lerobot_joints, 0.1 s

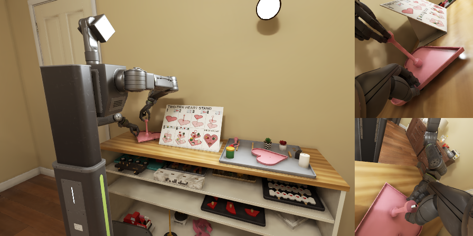R joints 85 18 -103 70 120 -66 -79, 520 -22 151, 7 -13 -99, -50 85 -14, 25, tips 12 21 105, 20 58 105, 5 58 105, -9 34 53, -18 33 49. L joints 17 24 -35 94 47 -48 -27, 502 64 24, 15 -13 -98, -58 79 -20, 0, tips 11 -35 104, 21 -44 105, 5 -44 105, -9 -36 47, -18 -35 43. Torso joints 773. Base. Camera -690 -647 463, 93 29 -22, 29 -96 -2
{"right_j1.pos": 85.0, "right_j2.pos": 18.3, "right_j3.pos": -103.4, "right_j4.pos": 69.6, "right_j5.pos": 120.0, "right_j6.pos": -66.1, "right_j7.pos": -78.8, "right_grip.pos": 30, "right_thumb_x.pos": 11.6, "right_thumb_y.pos": 20.9, "right_thumb_z.pos": 104.6, "right_index_x.pos": 20.2, "right_index_y.pos": 57.9, "right_index_z.pos": 105.1, "right_middle_x.pos": 4.9, "right_middle_y.pos": 58.1, "right_middle_z.pos": 104.9, "right_ring_x.pos": -8.6, "right_ring_y.pos": 34.0, "right_ring_z.pos": 53.5, "right_little_x.pos": -17.9, "right_little_y.pos": 33.1, "right_little_z.pos": 48.6, "left_j1.pos": 16.9, "left_j2.pos": 24.2, "left_j3.pos": -35.2, "left_j4.pos": 93.7, "left_j5.pos": 46.8, "left_j6.pos": -48.1, "left_j7.pos": -27.2, "left_grip.pos": 0, "left_thumb_x.pos": 11.4, "left_thumb_y.pos": -35.1, "left_thumb_z.pos": 103.6, "left_index_x.pos": 21.4, "left_index_y.pos": -44.4, "left_index_z.pos": 104.9, "left_middle_x.pos": 5.0, "left_middle_y.pos": -44.2, "left_middle_z.pos": 104.6, "left_ring_x.pos": -8.8, "left_ring_y.pos": -36.3, "left_ring_z.pos": 47.2, "left_little_x.pos": -18.4, "left_little_y.pos": -35.2, "left_little_z.pos": 42.8, "t1.pos": 772.5, "forward.pos": 0.0, "left.pos": 0.0, "turn_left.pos": 0.0}

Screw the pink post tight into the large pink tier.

{"right_j1.pos": 89.7, "right_j2.pos": 24.8, "right_j3.pos": -110.3, "right_j4.pos": 84.3, "right_j5.pos": 109.2, "right_j6.pos": -44.5, "right_j7.pos": -35.4, "right_grip.pos": 11, "right_thumb_x.pos": 13.5, "right_thumb_y.pos": 33.6, "right_thumb_z.pos": 100.9, "right_index_x.pos": 19.3, "right_index_y.pos": 51.5, "right_index_z.pos": 103.5, "right_middle_x.pos": 4.8, "right_middle_y.pos": 52.9, "right_middle_z.pos": 103.2, "right_ring_x.pos": -8.6, "right_ring_y.pos": 33.9, "right_ring_z.pos": 52.1, "right_little_x.pos": -17.1, "right_little_y.pos": 33.3, "right_little_z.pos": 47.5, "left_j1.pos": 16.9, "left_j2.pos": 24.1, "left_j3.pos": -35.3, "left_j4.pos": 93.4, "left_j5.pos": 46.8, "left_j6.pos": -48.0, "left_j7.pos": -27.4, "left_grip.pos": 0, "left_thumb_x.pos": 16.0, "left_thumb_y.pos": -69.8, "left_thumb_z.pos": 80.8, "left_index_x.pos": 17.0, "left_index_y.pos": -32.3, "left_index_z.pos": 99.4, "left_middle_x.pos": 3.4, "left_middle_y.pos": -24.1, "left_middle_z.pos": 90.5, "left_ring_x.pos": -8.9, "left_ring_y.pos": -36.5, "left_ring_z.pos": 47.1, "left_little_x.pos": -18.0, "left_little_y.pos": -34.8, "left_little_z.pos": 43.2, "t1.pos": 772.4, "forward.pos": 0.0, "left.pos": 0.0, "turn_left.pos": 0.0}
